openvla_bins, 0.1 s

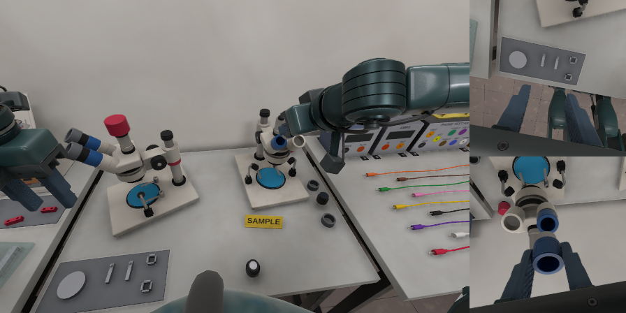R 128 -64 442, -17 6 98, -96 23 -18, 34. L -295 71 317, 1 75 66, 100 -7 7, 44. Base. Camera 1302, 0 -76 -65

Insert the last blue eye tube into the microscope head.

140 130 139 135 127 130 0 128 128 128 128 128 128 101 128 128 128
